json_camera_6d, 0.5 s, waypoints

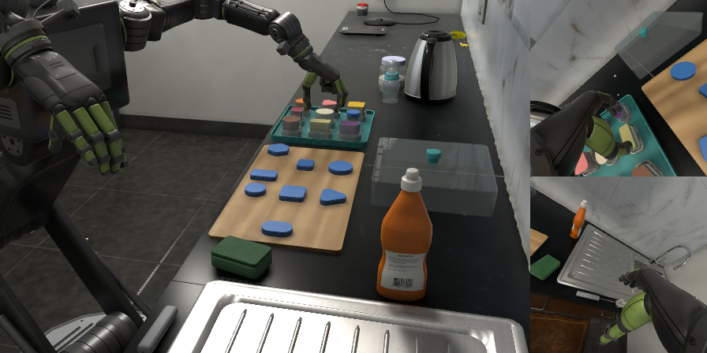R -242 -32 801, 1 90 43, 87 21 -46, 96, tips 15 -12 123, 21 106 124, 4 106 125, -13 107 122, -28 104 102. L 151 -185 1552, 2 90 44, -97 -9 23, 59, tips 15 -10 124, 24 -84 125, 6 -84 125, -10 -40 65, -21 -39 59. Base. Camera 602, -1 -90 -43
{"right": {"position": [-0.242, -0.032, 0.801], "rotation": [0.500, -0.380, 0.778, 0.866, 0.207, -0.455], "gripper": 0.096, "thumb": [0.015, -0.012, 0.123], "index": [0.021, 0.106, 0.124], "middle": [0.004, 0.106, 0.125], "ring": [-0.013, 0.107, 0.122], "little": [-0.028, 0.104, 0.102]}, "left": {"position": [0.151, -0.185, 1.552], "rotation": [-0.245, 0.428, -0.870, -0.969, -0.089, 0.229], "gripper": 0.059, "thumb": [0.015, -0.010, 0.124], "index": [0.024, -0.084, 0.125], "middle": [0.006, -0.084, 0.125], "ring": [-0.010, -0.040, 0.065], "little": [-0.021, -0.039, 0.059]}, "base": [0.000, 0.000, 0.000]}

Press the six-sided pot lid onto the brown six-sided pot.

{"right": {"position": [-0.242, -0.033, 0.800], "rotation": [0.500, -0.380, 0.778, 0.866, 0.206, -0.456], "gripper": 0.096, "thumb": [0.015, -0.012, 0.123], "index": [0.021, 0.106, 0.124], "middle": [0.004, 0.106, 0.125], "ring": [-0.013, 0.107, 0.122], "little": [-0.028, 0.104, 0.102]}, "left": {"position": [0.046, -0.137, 1.483], "rotation": [-0.244, 0.426, -0.871, -0.970, -0.094, 0.226], "gripper": 0.059, "thumb": [0.015, -0.010, 0.124], "index": [0.023, -0.084, 0.125], "middle": [0.006, -0.084, 0.125], "ring": [-0.010, -0.040, 0.066], "little": [-0.021, -0.038, 0.059]}, "base": [0.000, 0.000, 0.000]}
